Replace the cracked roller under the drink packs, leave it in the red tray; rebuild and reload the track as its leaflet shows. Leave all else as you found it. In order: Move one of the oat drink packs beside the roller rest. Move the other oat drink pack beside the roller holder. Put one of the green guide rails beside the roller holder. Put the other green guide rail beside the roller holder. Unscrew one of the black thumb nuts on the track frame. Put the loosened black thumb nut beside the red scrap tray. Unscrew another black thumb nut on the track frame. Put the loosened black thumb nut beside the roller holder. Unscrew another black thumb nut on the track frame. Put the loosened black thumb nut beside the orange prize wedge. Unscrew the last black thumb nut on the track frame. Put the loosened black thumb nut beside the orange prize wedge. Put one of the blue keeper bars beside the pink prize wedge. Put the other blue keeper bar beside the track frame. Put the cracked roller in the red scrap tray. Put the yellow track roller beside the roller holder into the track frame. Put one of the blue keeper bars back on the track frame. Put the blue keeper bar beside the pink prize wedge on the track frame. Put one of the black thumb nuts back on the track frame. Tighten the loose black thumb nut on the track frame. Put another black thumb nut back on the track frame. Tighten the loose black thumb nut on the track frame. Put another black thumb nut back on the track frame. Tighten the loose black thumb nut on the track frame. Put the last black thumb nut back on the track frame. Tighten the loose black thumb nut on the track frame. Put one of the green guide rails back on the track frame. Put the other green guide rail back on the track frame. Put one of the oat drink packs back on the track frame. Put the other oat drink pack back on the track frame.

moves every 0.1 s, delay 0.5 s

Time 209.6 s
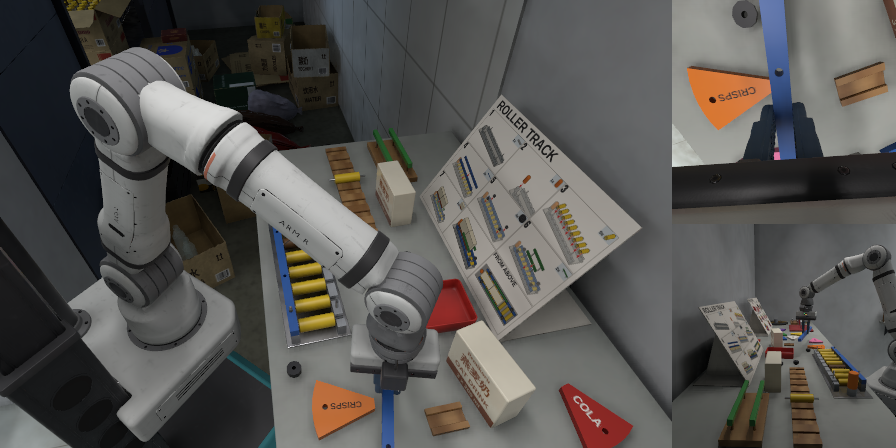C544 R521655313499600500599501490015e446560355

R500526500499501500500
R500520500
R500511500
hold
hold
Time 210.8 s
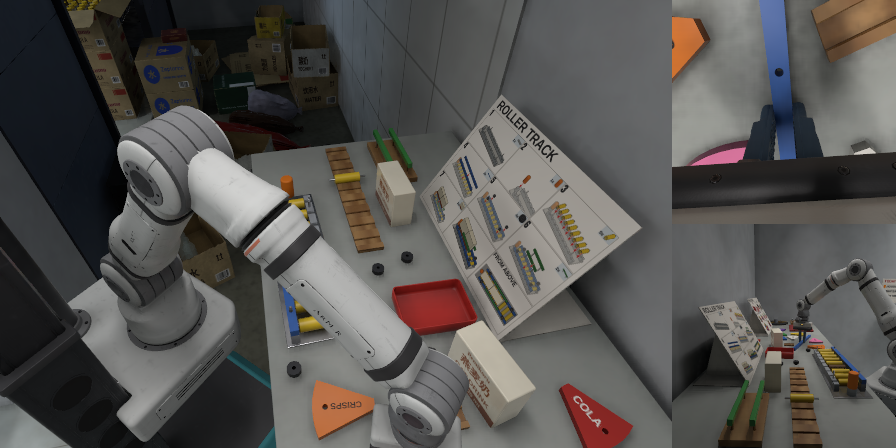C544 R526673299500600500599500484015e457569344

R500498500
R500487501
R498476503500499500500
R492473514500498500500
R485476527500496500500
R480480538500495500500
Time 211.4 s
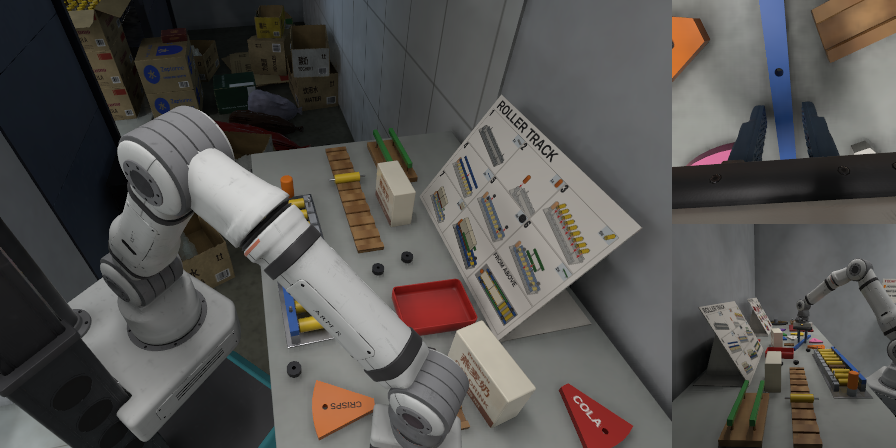C544 R526673299500600500599500484032e457569344

R476484544500495500500
R475488546500495500500
R475490546500495500500
R475491546501496500500
R474491547501495501500
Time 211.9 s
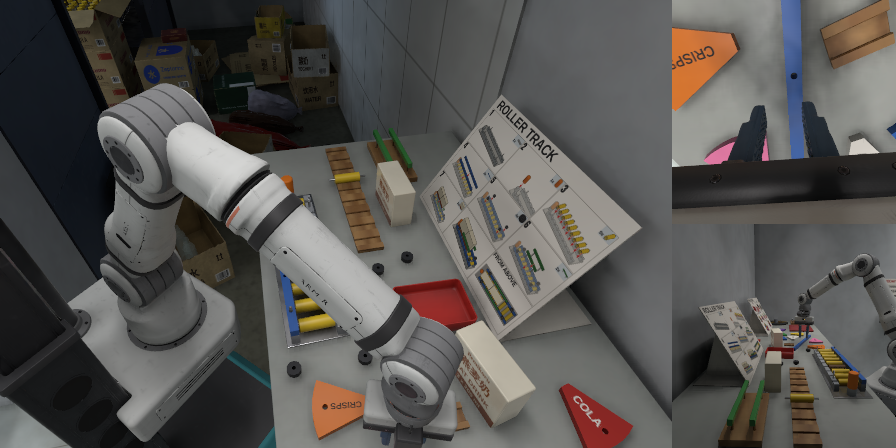C544 R521661307500600500599500488032e447561352

R474491547501495501500
R475492547501495500500
R475493547501495500500
R474493547500495500500
R474493547500495501500
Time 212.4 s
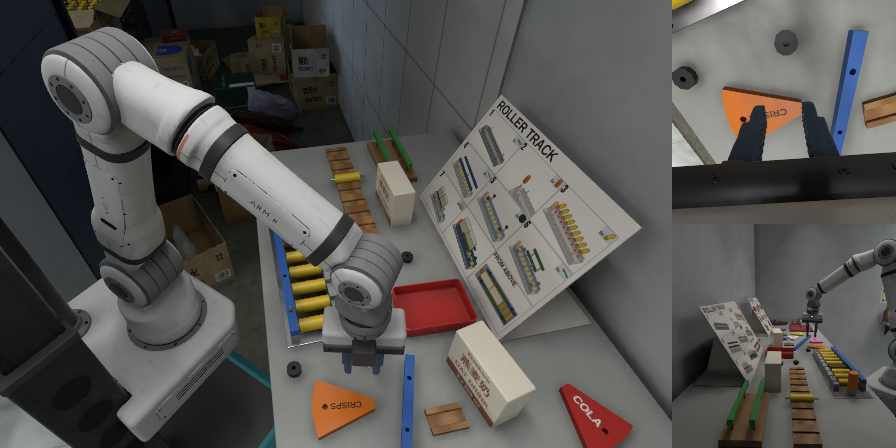C544 R507655332501600500600499497032e429553367

R474494548501495501500
R475495548501495500500
R474495547501495500500
R474496547501495501500
R475499547501495501500
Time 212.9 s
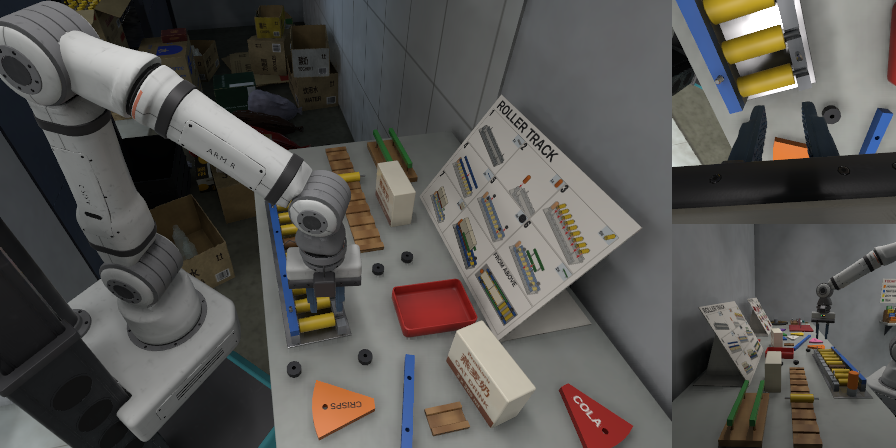C544 R493651357501600499600499507032e409551375

R476502545501496500500
R478505541501496500500
R484512530501496501500
R491516519
R496511509
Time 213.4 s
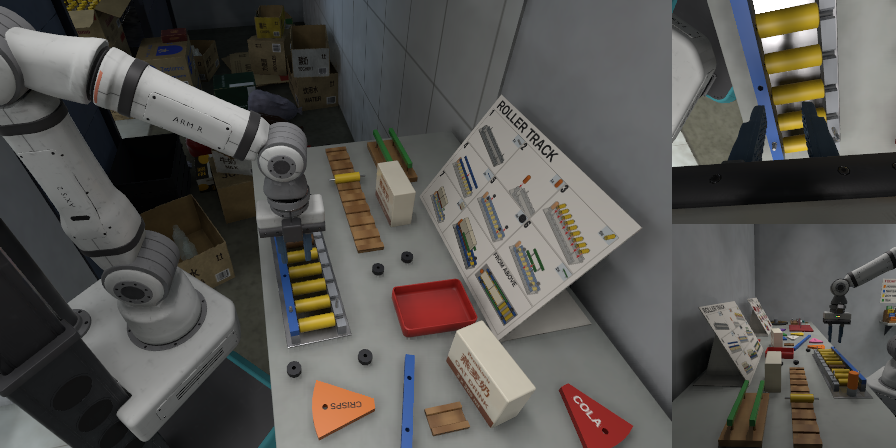C544 R479649383500600499599500516032e393552372

R499504503
hold
hold
R501512500
R501524500
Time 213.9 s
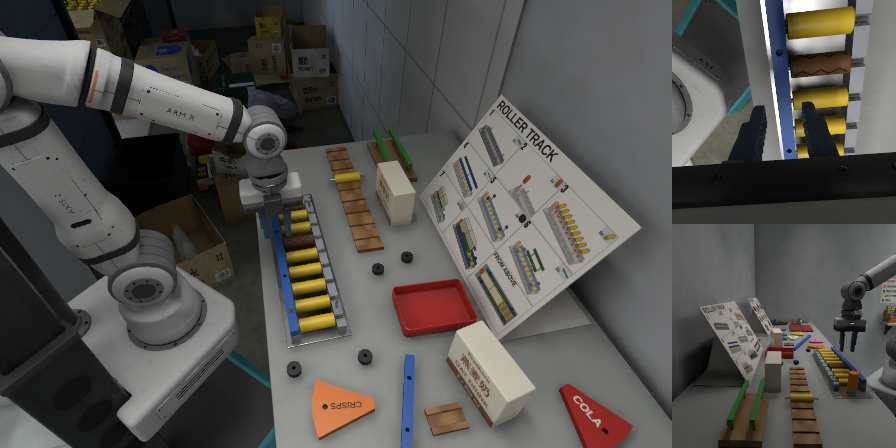C544 R470654399500600499598500522032e393552368

R501526500500499500500
R500520500
R500510500
R500503500
hold
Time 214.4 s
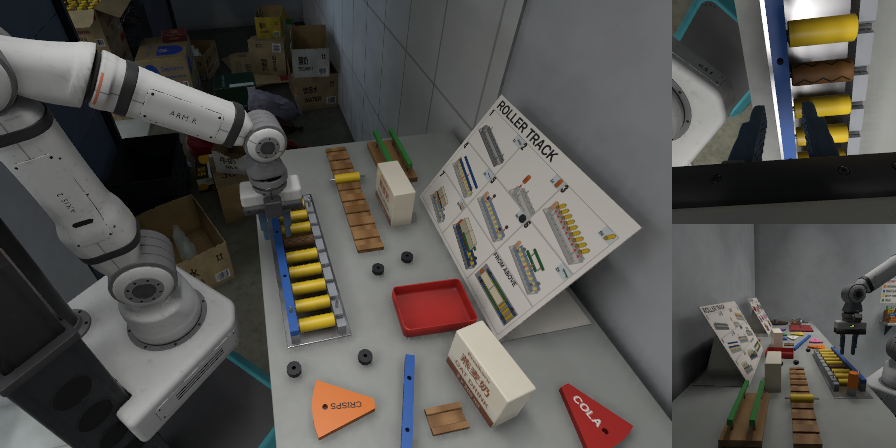C544 R469658399500600500598500522032e396552370

hold
R500500500500500500468
hold
hold
hold
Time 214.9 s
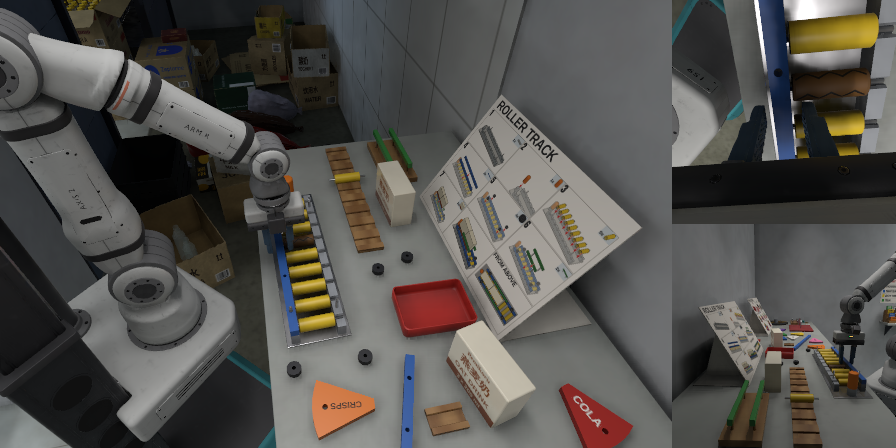C544 R470665399500600500597500523032e400551371

hold
hold
R500497500
R500483500
R500468500
R503460499
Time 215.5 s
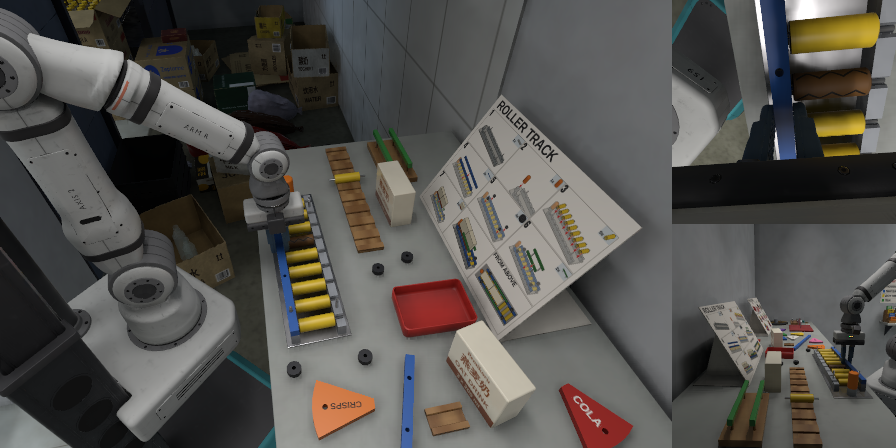C544 R470665399500600500597500523016e400551371

R509461497
R523473492
R537488488500499500500
R546503486
R548511485
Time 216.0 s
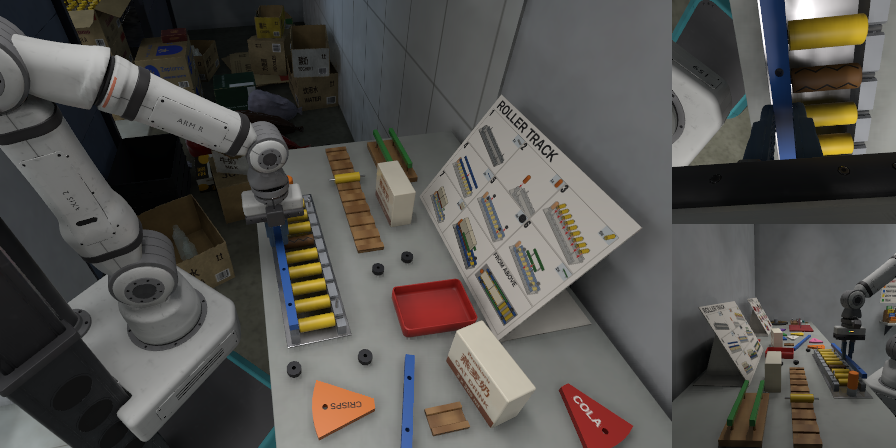C544 R470656399500600500597500523015e393552369

R548517485499499499500
R547521485499498499500
R542527487
R534531489500499499500
R521535494
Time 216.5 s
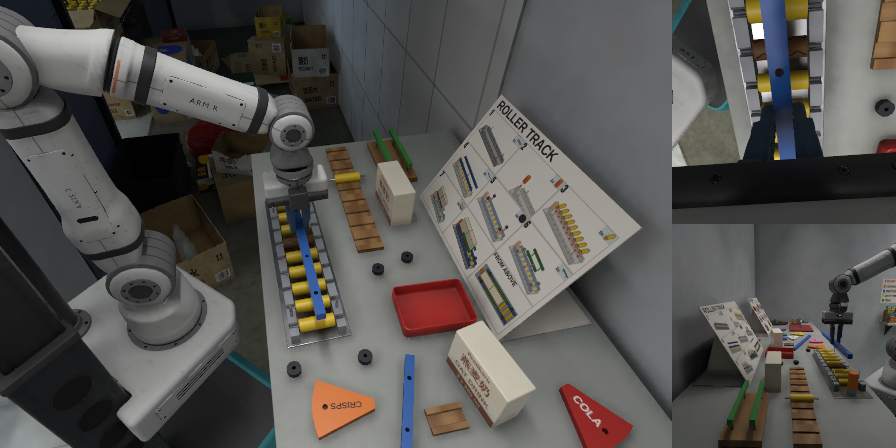C544 R487648394499600501597501523015e407551375

R508536498
R501530500
R500521500
R499511500
hold
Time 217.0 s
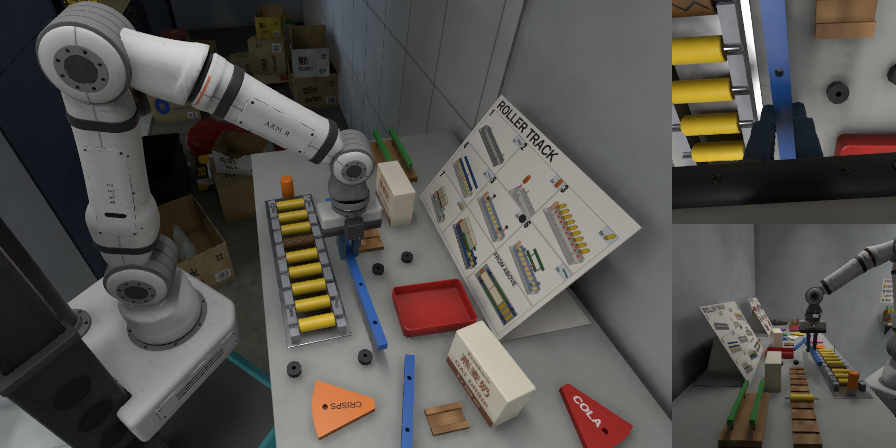C544 R509661387500600500597500526015e432553378

hold
R500500500500500500517
hold
hold
hold
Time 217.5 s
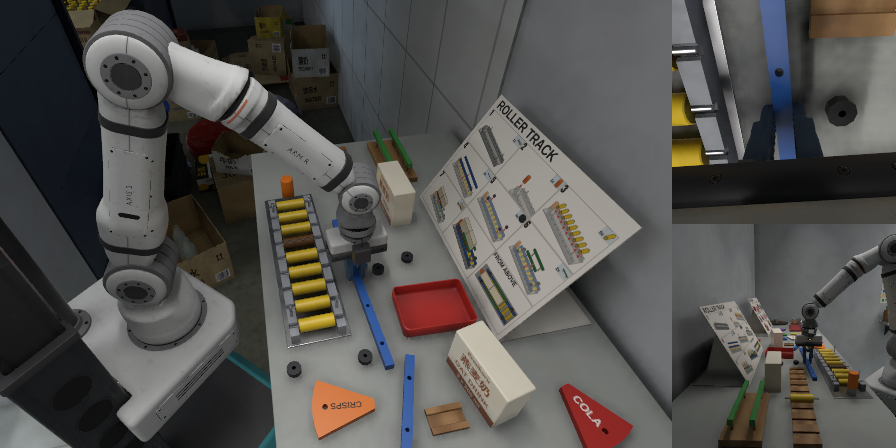C544 R509673387500600500597500526015e438555378

hold
hold
R500492500500498500500
R500479500500496500500
R494469504500486500500
R484467510500471500500
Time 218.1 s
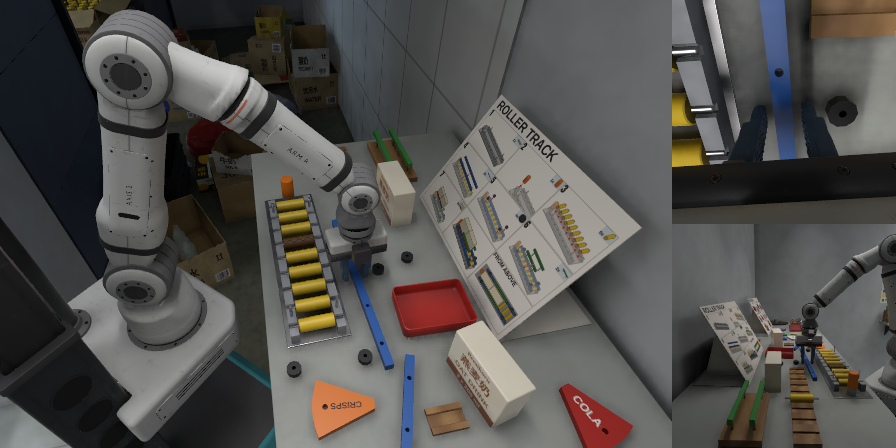C544 R509673387500600500597500526032e438555378

R475471517500460500500
R467478521499455500500
R463484524499453500500
R461488526500453501500
R462494525500455501500
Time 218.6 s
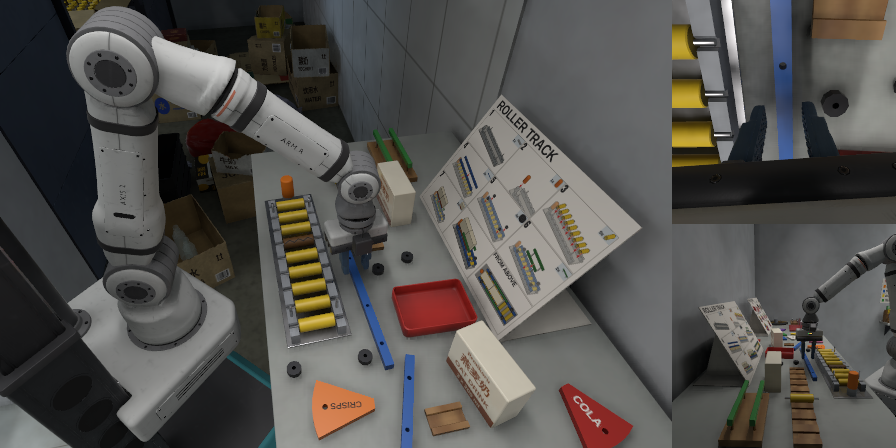C544 R508664388500600500591500541032e428553378

R466501523500458501500
R474509517500465501500
R485517510501473501500
R493517505501483500500
R497509502500492500500
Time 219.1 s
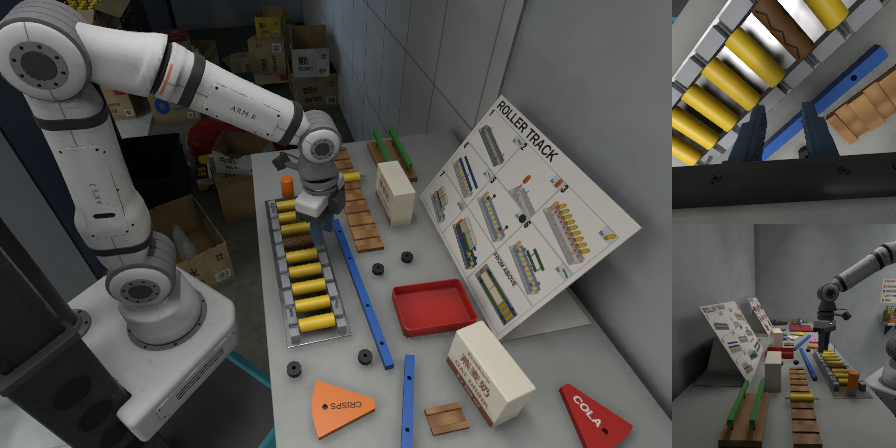C544 R489654400501600500529500596032e409551375

hold
hold
hold
R500512500
R500523499
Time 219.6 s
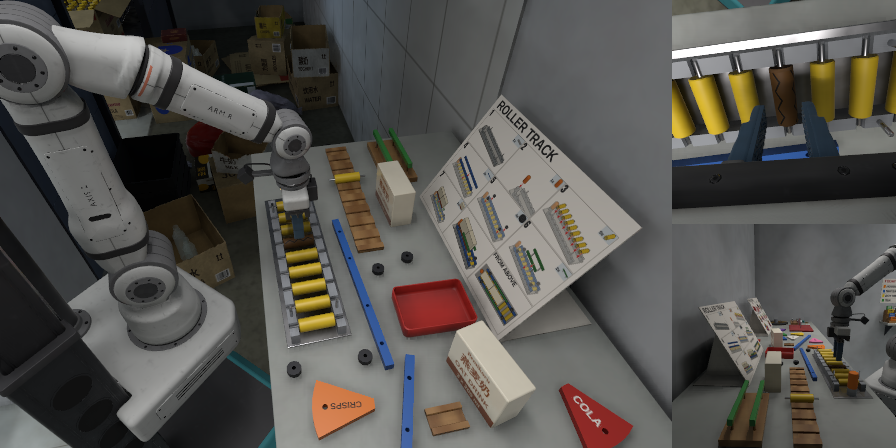C544 R479659406500600500478500598032e407551374

R500524499
R500517500
R499510500
hold
hold
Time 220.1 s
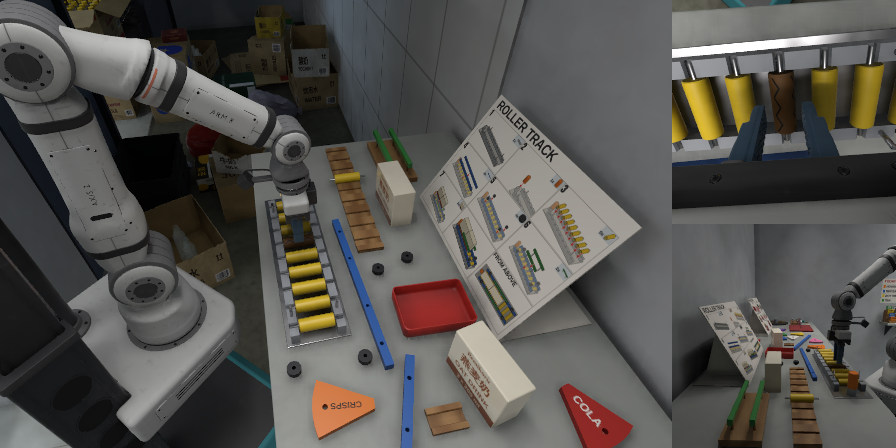C544 R479665406500600500477500597032e410551375

hold
R501500500500500500482
hold
hold
hold
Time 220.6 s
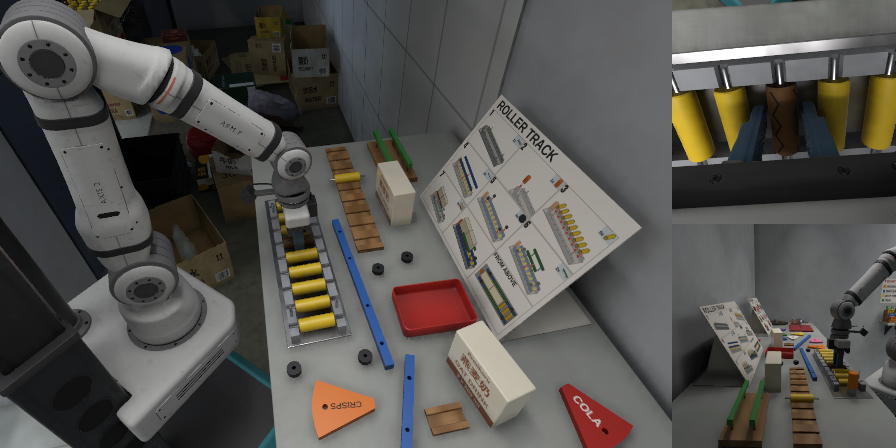C544 R479669406500600500477500597032e413551377

R500497500
R500486500
R501474499
R508470493
R518473486500501500500
R530480479
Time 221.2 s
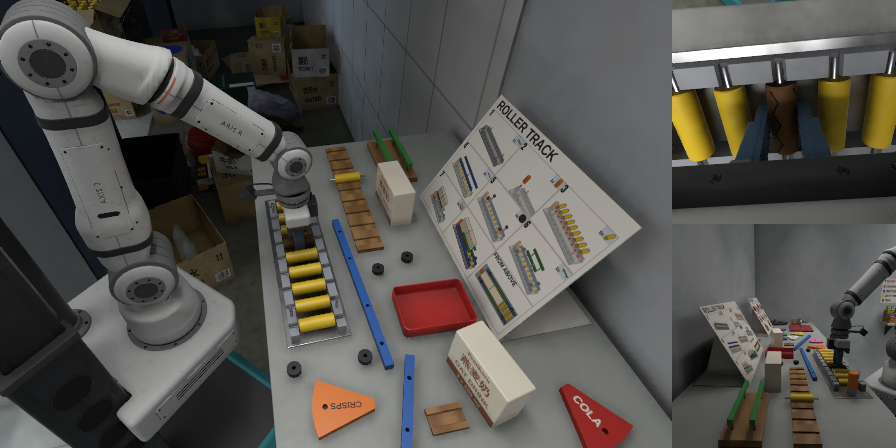C544 R479669406500600500477500597024e413551377

R538486474500502500500
R541491471
R542494470499501500500
R542495470499501500500
R543496470
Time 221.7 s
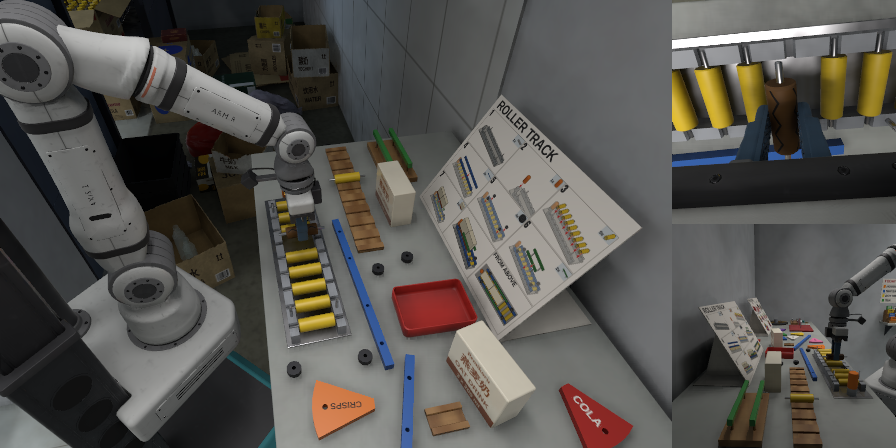C544 R484656402500600501478500598024e410551375

R542497469499501499500
R542499469499502499500
R542500470
R542502471499501500500
R540506472
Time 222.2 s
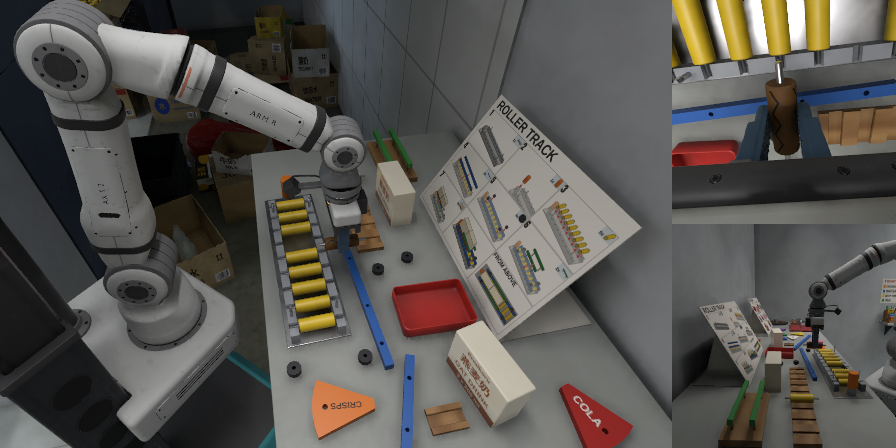C544 R507652387499600501480499598024e426552377

R535511475500501499500
R524517483500501499500
R513520492500501499500
R505513497
hold
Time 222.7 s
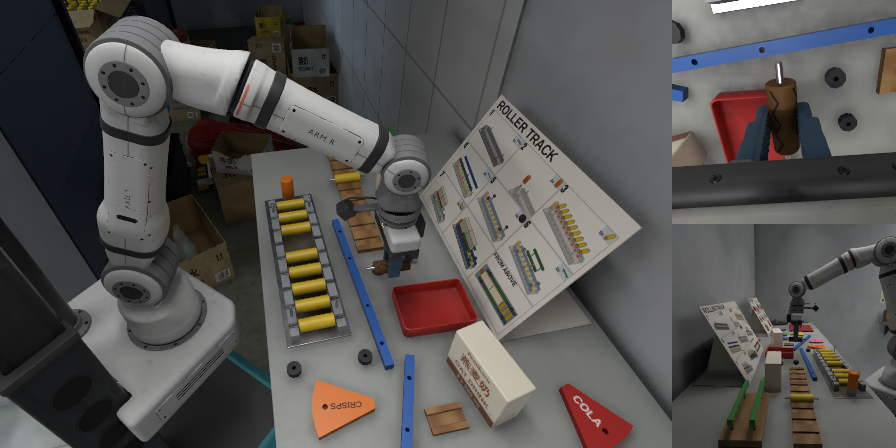C544 R530652371499600500483500599024e446558373

hold
hold
R511508502
R520516503
R518522502
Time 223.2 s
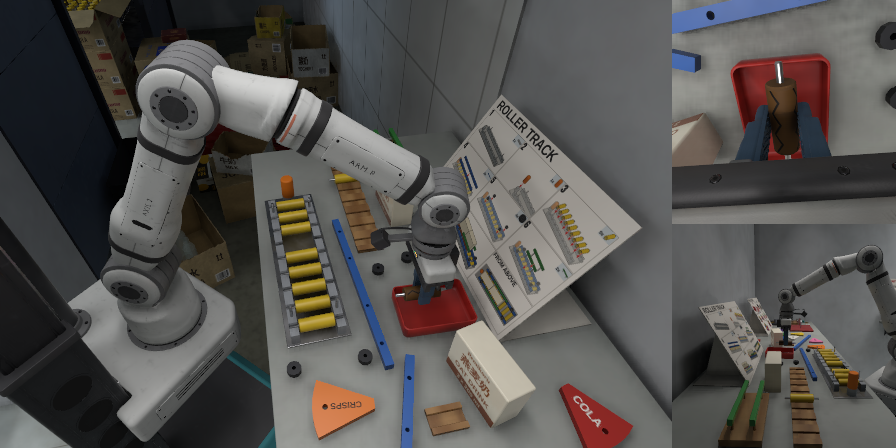C544 R539660364500600500484500599024e455562371

R508523501
R502521500
R501517500
R500508500
R500502500
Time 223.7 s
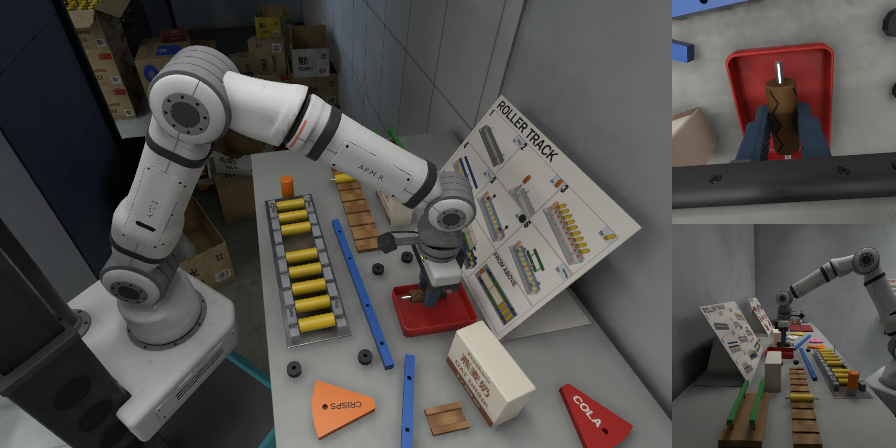C544 R544664365500600500484500599024e461566371

hold
hold
R500501500500500500510
R500501500500500500509
hold
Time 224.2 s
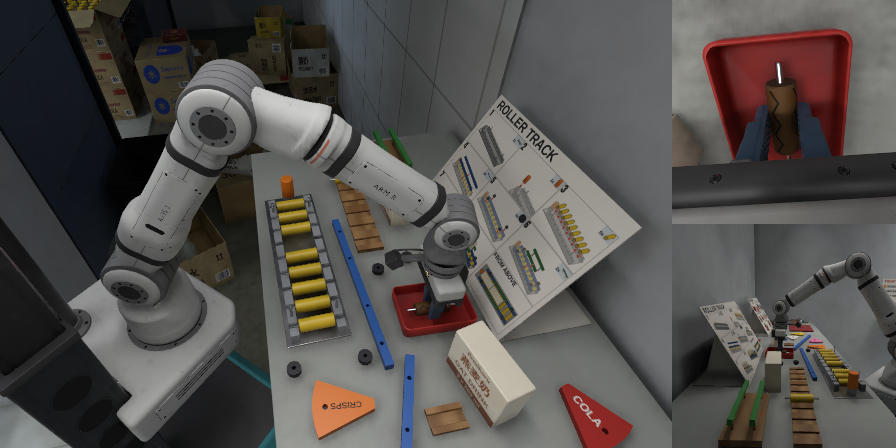C544 R545672365500600500484500599024e465568371

hold
hold
hold
R500492500
R500479500
R498472505
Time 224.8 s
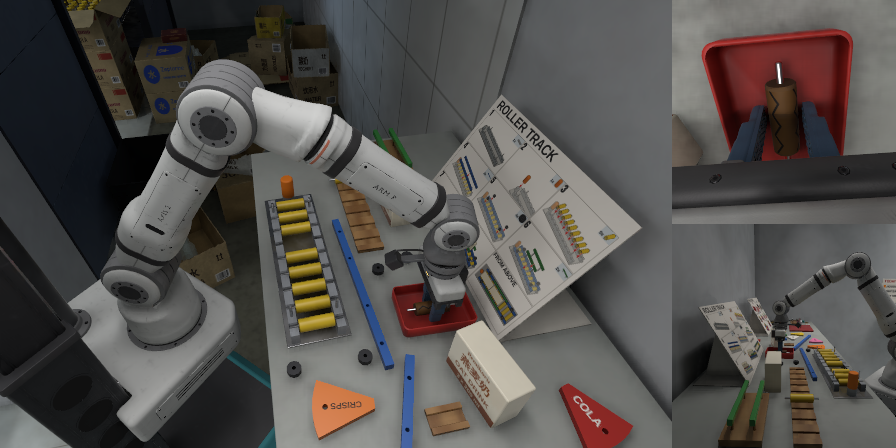C544 R545673365500600500484500599033e465568371

R495473514
R490478526
R485483538
R483488546
R482492549
R482494549
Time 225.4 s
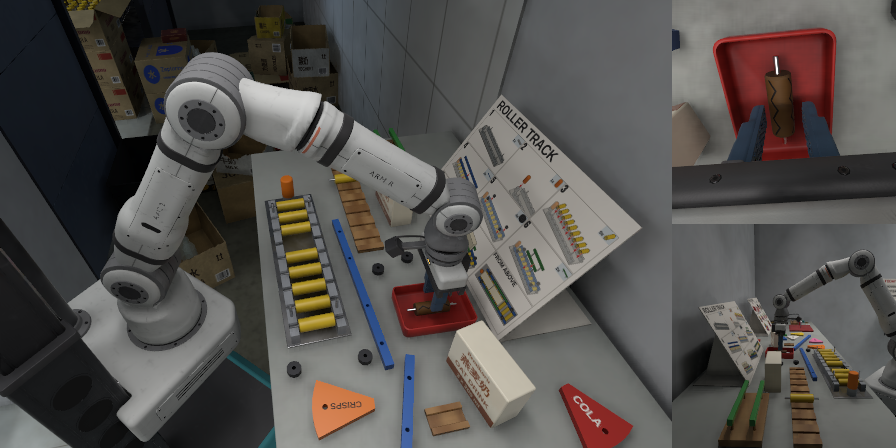C544 R545663368500600500484500599033e460565372

R482495548
R482495548500499500500
R482496549
R482496549
R482497549
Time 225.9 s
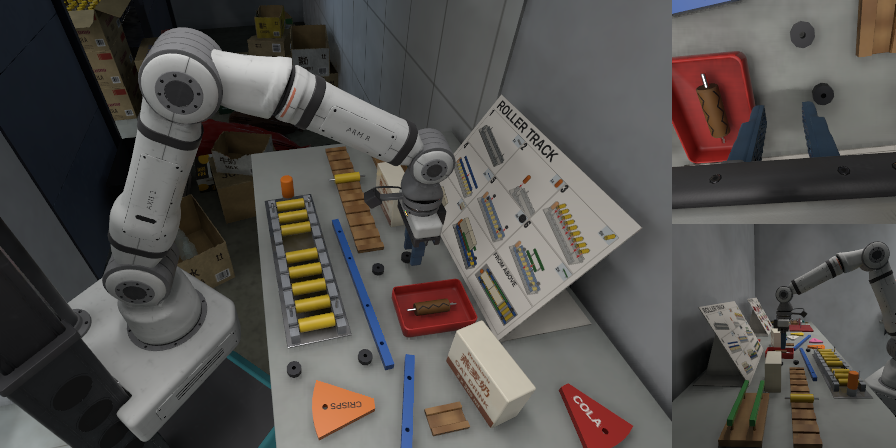C544 R535656392500600500484500599033e451560381

R482498549501499501500
R482498549
R482499548
R481499548
R482500549
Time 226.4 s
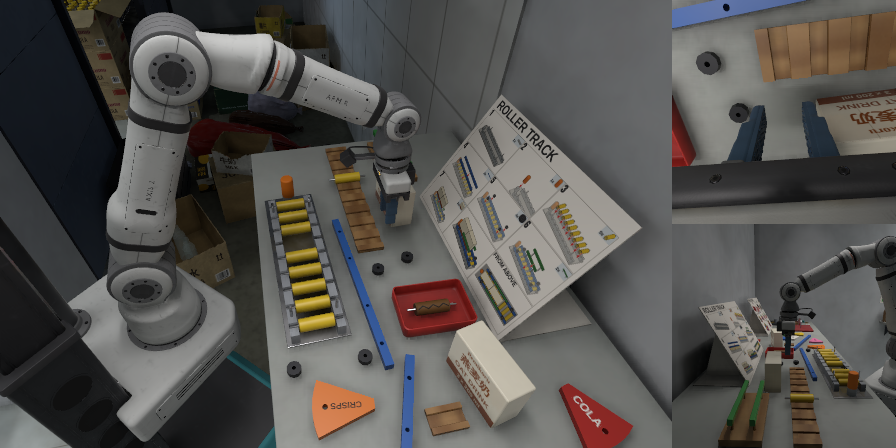C544 R525654418501600499483501599033e445558389

R482501549
R482504547501499500500
R483507544
R487512536
R492517524
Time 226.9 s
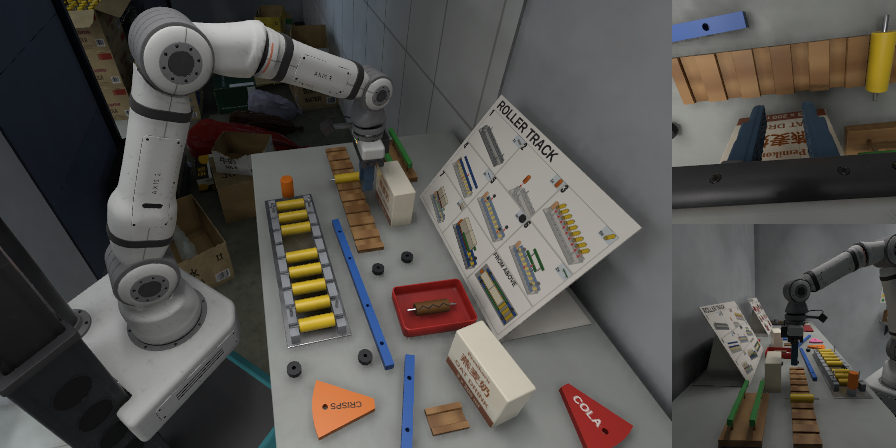C544 R515654445500600499482501598033e443559398

R496515512
R498508504
hold
hold
R500511499500499500500
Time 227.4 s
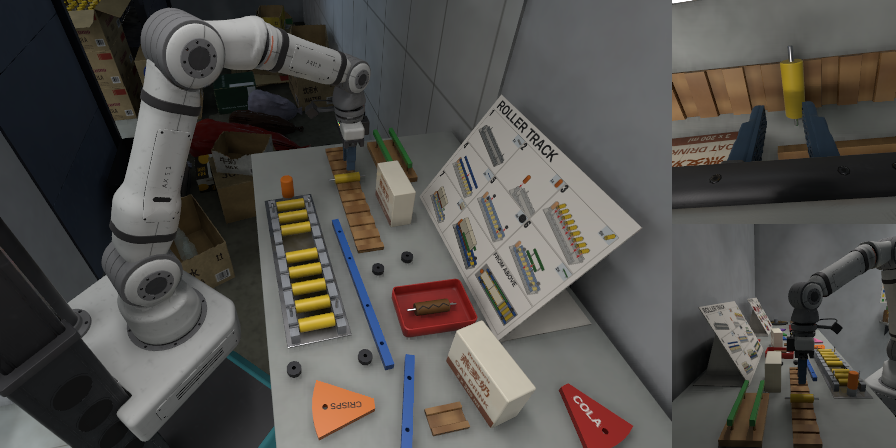C544 R507659466500600500482500598033e444563408

R499522498
R499524498500499500500
R500519499
R500510500
hold
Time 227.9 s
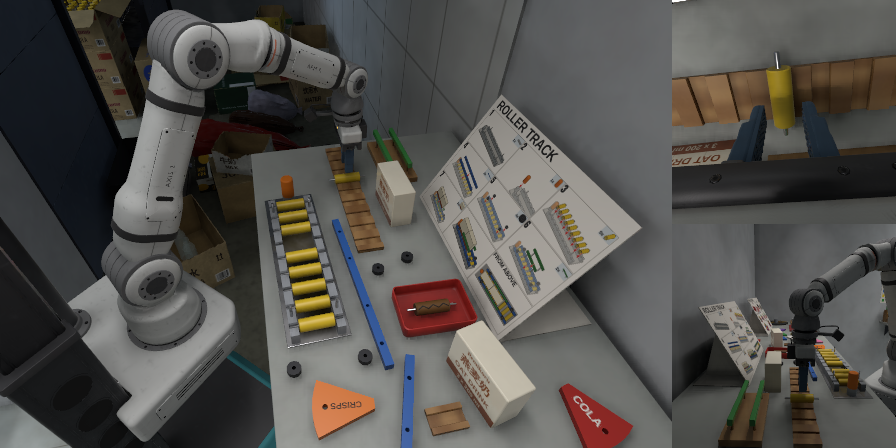C544 R506663467500600500481500598033e445564409

hold
hold
R500500500500500500482
hold
hold
